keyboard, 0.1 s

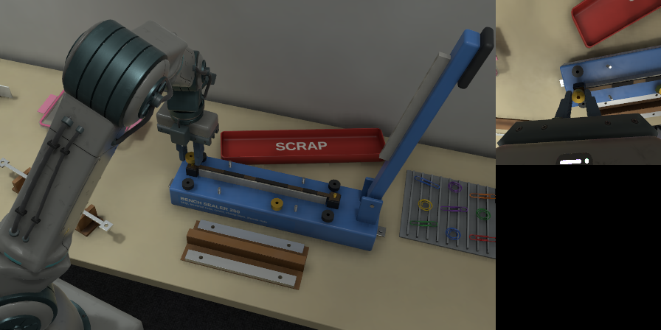R -100 846 770, 1 100 0, 93 -1 -36, 24. Base. Camera 951, 1 75 66, 100 -2 0

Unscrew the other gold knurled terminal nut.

> d3 r1 s2 x24
